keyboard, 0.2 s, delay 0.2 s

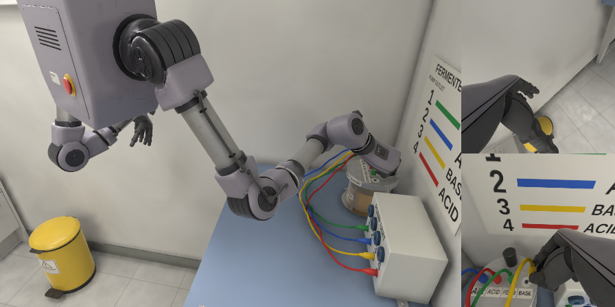R 433 506 762, 25 84 48, 88 1 -48, 7, tips 14 29 125, 21 53 126, 5 48 125, -12 43 55, -28 40 51. L -383 559 1068, -32 88 -35, -21 -43 -88, 96, tips 15 12 123, 26 -105 124, 5 -106 125, -16 -106 122, -40 -102 103. Base. Camera 713, -2 50 86, 100 4 0

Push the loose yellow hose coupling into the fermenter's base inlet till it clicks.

R> d2 f11 w4 x7 thumb 0 0 1 index 0 0 1 middle 0 1 1
